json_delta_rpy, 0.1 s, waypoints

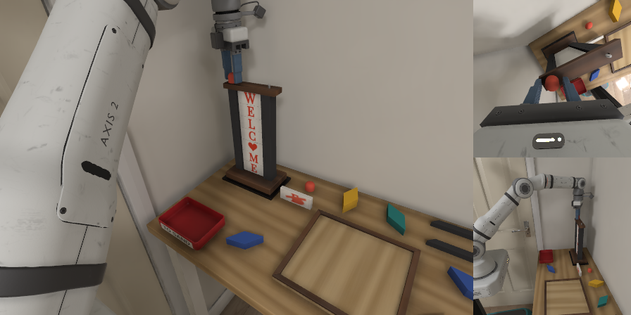R 702 228 328, 0 0 -100, -47 -88 0, 42. Base. Camera 113 -180 526, 68 49 -54, 54 -84 -8

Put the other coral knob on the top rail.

{"arm": {"position": {"x": 5.4, "y": -8.4, "z": 30.0}, "rotation": {"roll": 0.0, "pitch": 0.0, "yaw": 0.4}}, "base": {"forward": -0.2, "left": 0.0, "turn_left": 0.0}}
